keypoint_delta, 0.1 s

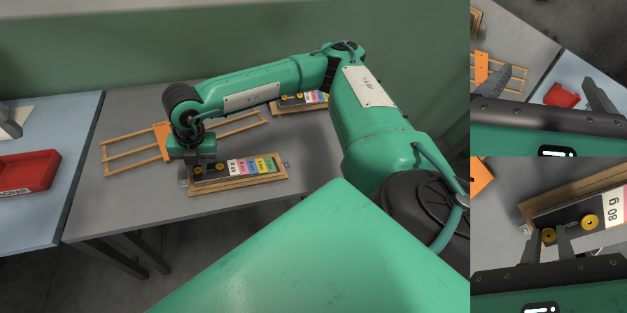R -100 458 331, 0 100 -1, 100 0 4, 23. L -353 193 176, 0 100 0, -83 0 -56, 110. Base. Camera 512, 0 77 64, 100 0 0

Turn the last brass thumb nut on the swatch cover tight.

R499500500488500499514500501 L500500500500500500500500500 B500500500
